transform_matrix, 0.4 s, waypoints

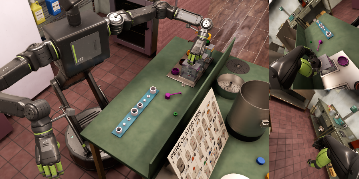R 541 -396 265, 1 0 -100, 93 -37 1, 50, tips 15 14 124, 21 79 125, 4 80 125, -12 80 122, -27 82 109. L 379 536 154, 1 -1 -100, -36 93 -1, 32, tips 15 -23 124, 24 -70 125, 6 -70 125, -10 -42 56, -22 -42 51. Base. Camera 1016 -423 1066, -54 43 -73, 63 77 -1
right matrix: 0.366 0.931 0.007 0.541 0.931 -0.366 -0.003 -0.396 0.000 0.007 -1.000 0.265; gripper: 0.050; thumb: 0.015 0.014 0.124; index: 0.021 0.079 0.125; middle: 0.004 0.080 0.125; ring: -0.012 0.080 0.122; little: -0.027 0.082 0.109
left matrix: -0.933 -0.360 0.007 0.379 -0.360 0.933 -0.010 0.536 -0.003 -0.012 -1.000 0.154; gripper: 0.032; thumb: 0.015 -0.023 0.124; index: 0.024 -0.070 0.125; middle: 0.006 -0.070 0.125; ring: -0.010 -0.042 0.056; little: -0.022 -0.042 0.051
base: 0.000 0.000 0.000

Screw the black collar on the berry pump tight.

right matrix: 0.366 0.931 0.006 0.541 0.931 -0.366 -0.002 -0.396 0.000 0.007 -1.000 0.264; gripper: 0.051; thumb: 0.015 0.015 0.124; index: 0.021 0.080 0.125; middle: 0.004 0.079 0.125; ring: -0.012 0.081 0.122
left matrix: -1.000 0.010 -0.002 0.380 0.010 1.000 -0.012 0.535 0.002 -0.012 -1.000 0.154; gripper: 0.020; index: 0.024 -0.071 0.125; middle: 0.006 -0.071 0.125; little: -0.021 -0.041 0.052
